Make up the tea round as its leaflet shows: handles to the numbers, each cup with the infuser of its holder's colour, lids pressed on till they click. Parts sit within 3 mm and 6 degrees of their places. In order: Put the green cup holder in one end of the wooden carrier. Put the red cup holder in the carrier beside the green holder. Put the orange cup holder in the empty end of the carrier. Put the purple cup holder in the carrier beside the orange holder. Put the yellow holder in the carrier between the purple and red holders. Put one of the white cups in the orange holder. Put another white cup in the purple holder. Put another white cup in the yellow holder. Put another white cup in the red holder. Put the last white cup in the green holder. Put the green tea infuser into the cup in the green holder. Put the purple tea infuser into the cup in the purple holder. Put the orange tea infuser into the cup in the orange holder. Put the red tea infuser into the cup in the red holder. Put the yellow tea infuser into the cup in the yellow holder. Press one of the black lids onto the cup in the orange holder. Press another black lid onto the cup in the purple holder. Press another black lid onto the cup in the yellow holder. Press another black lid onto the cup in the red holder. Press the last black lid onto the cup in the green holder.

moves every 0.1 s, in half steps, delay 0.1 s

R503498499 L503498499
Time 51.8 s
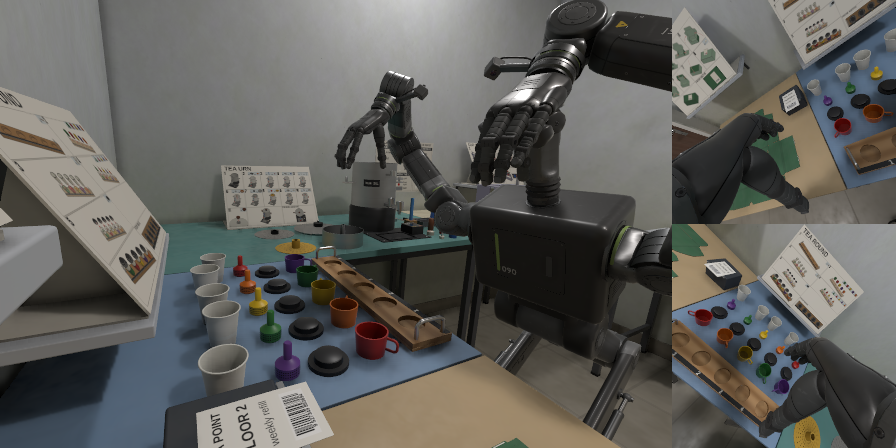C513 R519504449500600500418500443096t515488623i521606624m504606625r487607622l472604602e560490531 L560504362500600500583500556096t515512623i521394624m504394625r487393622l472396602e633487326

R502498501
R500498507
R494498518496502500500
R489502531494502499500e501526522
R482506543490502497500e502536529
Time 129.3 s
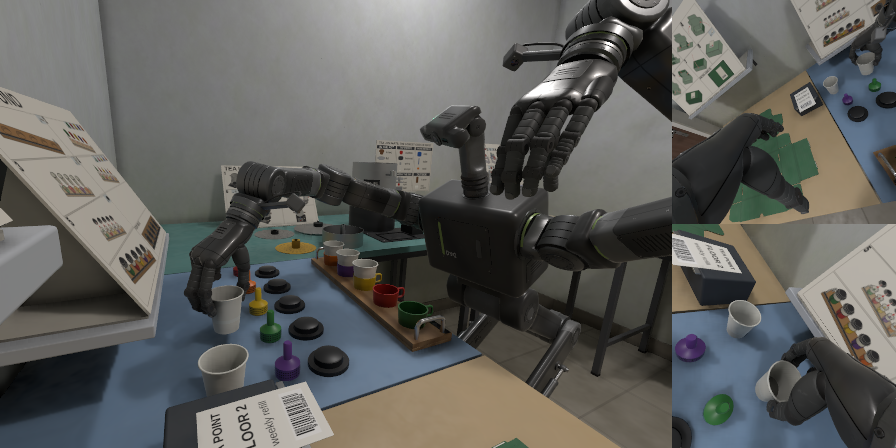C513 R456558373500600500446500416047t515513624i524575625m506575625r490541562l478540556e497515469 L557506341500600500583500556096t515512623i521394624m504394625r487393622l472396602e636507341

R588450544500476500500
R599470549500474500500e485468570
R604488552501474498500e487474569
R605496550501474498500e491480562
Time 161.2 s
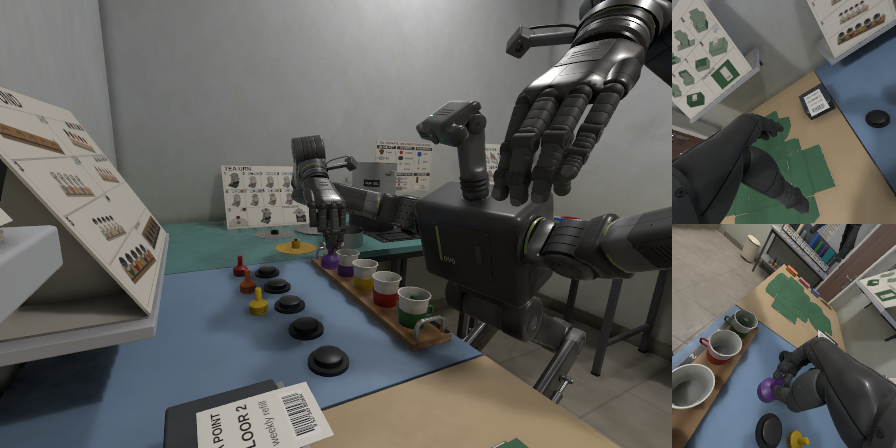C513 R501544414503600492547492412006t515535624i524555626m506556625r490541561l479540555e480529511 L551506328500600500583500556096t515512623i521394624m504394625r487393622l472396602e630507327

R532500616501454498500
R532500611501456498500
R529500605503458499500
R526500587503466499500
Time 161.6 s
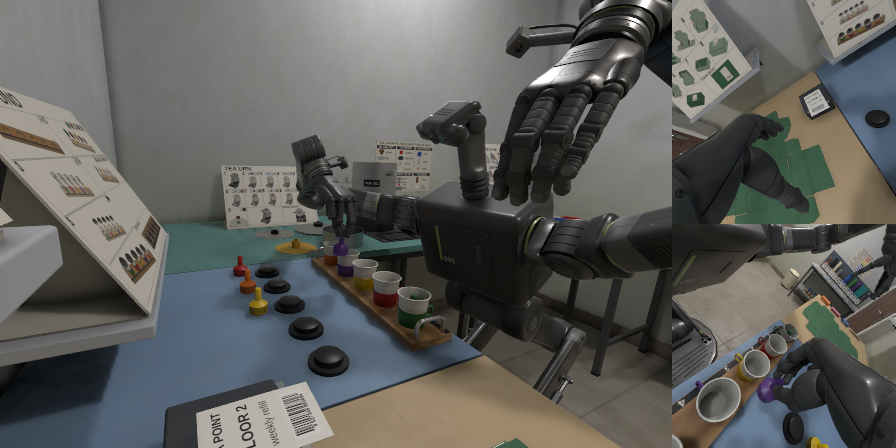C513 R507544437505600493571492431006t515535624i524555626m506556625r490541561l479540555e484533524 L551506328500600500583500556096t515512623i521394624m504394625r487393622l472396602e630507327

R519500567503474499500
R511500537
R505500515
hold
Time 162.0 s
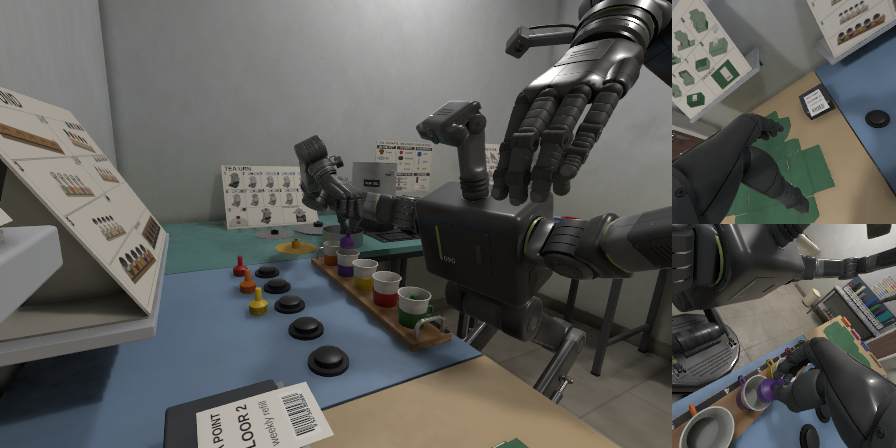C513 R510545448506600495581492442006t515535624i524555626m506556625r490541561l479540555e486535529 L551506328500600500583500556096t515512623i521394624m504394625r487393622l472396602e630507327

R502498501501498498500
R502498501e500496500
hold
hold
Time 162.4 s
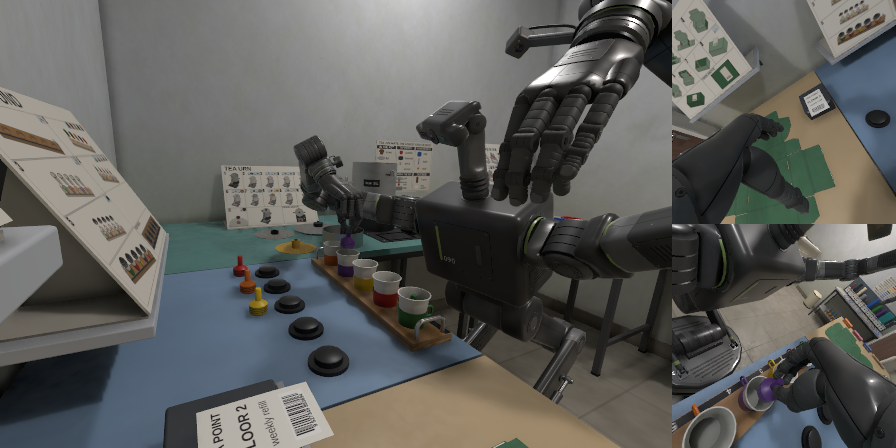C513 R510545448507600496581492443006t515535624i524555626m506556625r490541561l479540555e486534529 L551506328500600500583500556096t515512623i521394624m504394625r487393622l472396602e630507327

hold
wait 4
R502510501500500496500
R500524500501502491500
R500546500
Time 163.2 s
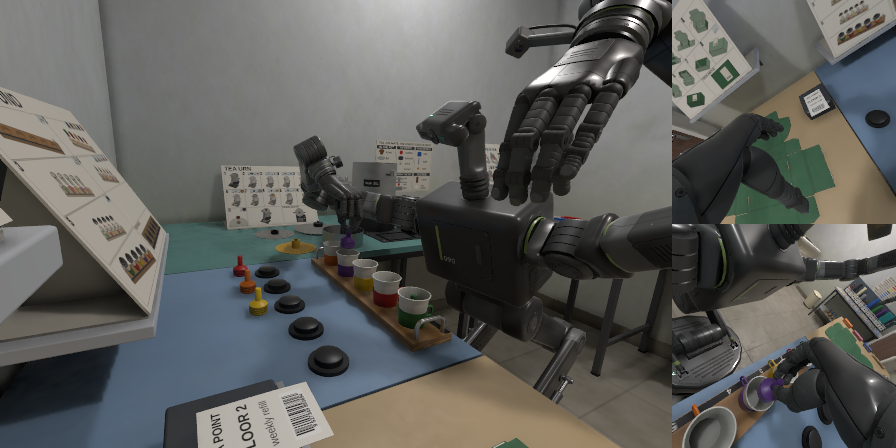C513 R510546448509600496581490443006t515535624i524555626m506556625r490541561l479540555e486536530 L551506328500600500583500556096t515512623i521394624m504394625r487393622l472396602e630507327

R500562500
R502564504
R502552501
R502534501
